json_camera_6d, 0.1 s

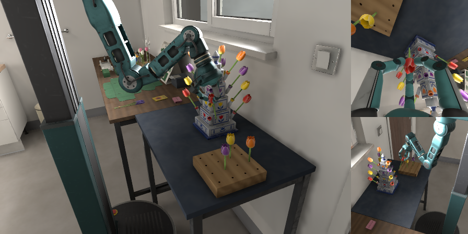R 140 -77 889, 25 64 72, -40 -61 68, 25, tips 0 -20 152, 18 10 152, -19 11 152. Base. Camera 608, -7 -88 -46
{"arm": {"position": [0.140, -0.077, 0.889], "rotation": [-0.880, 0.463, -0.105, -0.403, -0.611, 0.681], "gripper": 0.025, "thumb": [0.000, -0.020, 0.152], "index": [0.018, 0.010, 0.152], "middle": [-0.019, 0.011, 0.152]}, "base": [0.000, 0.000, 0.000]}

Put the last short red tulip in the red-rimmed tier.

{"arm": {"position": [0.123, -0.079, 0.924], "rotation": [-0.875, 0.477, -0.083, -0.415, -0.653, 0.634], "gripper": 0.011, "thumb": [0.000, -0.018, 0.152], "index": [0.015, 0.009, 0.151], "middle": [-0.017, 0.010, 0.151]}, "base": [0.000, 0.000, 0.000]}
